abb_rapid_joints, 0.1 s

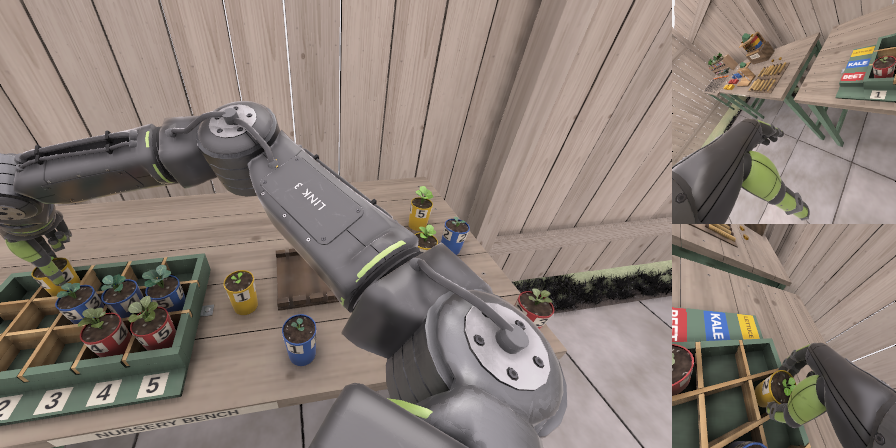R joints 105 20 -112 65 80 -57 57, 678 -126 904, 1 1 -100, 100 -8 1, 45, tips 17 17 125, 21 77 126, 4 76 126, -10 40 66, -22 39 60. L joints 118 72 -89 114 83 -86 46, 452 329 1038, 1 -1 -100, -100 -9 0, 96, tips 15 12 123, 21 -106 124, 4 -106 125, -13 -107 122, -28 -104 102. Torso joints 304. Base. Head -59 38. Camera 68 -73 1286, 41 -68 -61, -85 -52 0
T_ROB_R: MoveAbsJ [105.4,19.9,-112.2,64.7,80.0,-56.7,56.8], vmax, fine, tool0;
T_ROB_R: g_MoveTo 45.0;
T_ROB_R: Set_thumb [16.6,16.7,125.0];
T_ROB_R: Set_index [21.4,77.4,126.1];
T_ROB_R: Set_middle [3.8,76.2,126.1];
T_ROB_R: Set_ring [-9.9,40.0,66.3];
T_ROB_R: Set_little [-21.5,39.2,59.8];
T_ROB_L: MoveAbsJ [118.3,72.2,-88.5,113.9,82.5,-86.4,46.5], vmax, fine, tool0;
T_ROB_L: g_MoveTo 96.0;
T_ROB_L: Set_thumb [15.1,12.0,123.1];
T_ROB_L: Set_index [21.1,-105.7,124.2];
T_ROB_L: Set_middle [4.0,-106.2,125.3];
T_ROB_L: Set_ring [-12.5,-106.9,121.5];
T_ROB_L: Set_little [-28.1,-104.4,102.2];
Set_torso [303.9];
Set_base [0.0,0.0,0.0];
Set_head [-58.7,37.7];

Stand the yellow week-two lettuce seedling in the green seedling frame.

T_ROB_R: MoveAbsJ [104.5,19.9,-112.4,64.9,79.0,-56.0,57.6], vmax, fine, tool0;
T_ROB_R: g_MoveTo 30.5;
T_ROB_R: Set_thumb [16.6,20.8,124.6];
T_ROB_R: Set_index [21.2,75.0,125.9];
T_ROB_R: Set_middle [3.9,73.8,125.7];
T_ROB_R: Set_ring [-9.7,40.1,66.7];
T_ROB_R: Set_little [-20.4,39.2,59.8];
T_ROB_L: MoveAbsJ [118.3,72.2,-88.5,114.0,82.5,-86.4,46.5], vmax, fine, tool0;
Set_base [0.1,0.1,0.0];
